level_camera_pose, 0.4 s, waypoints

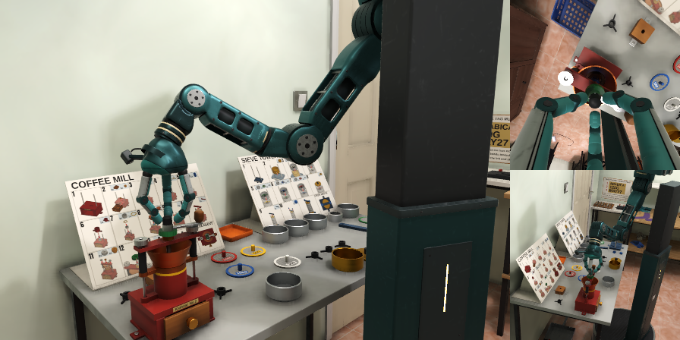R -186 239 803, 0 100 0, 75 0 66, 28, tips 0 -22 152, 19 11 152, -19 11 152. Base. Camera 481, 0 18 98, 100 2 0
R454560451500600500575500566028t500500500i500500500m500500500 B500500500

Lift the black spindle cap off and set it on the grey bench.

R454561451501600500575500566028t500502500i498499500m502499500
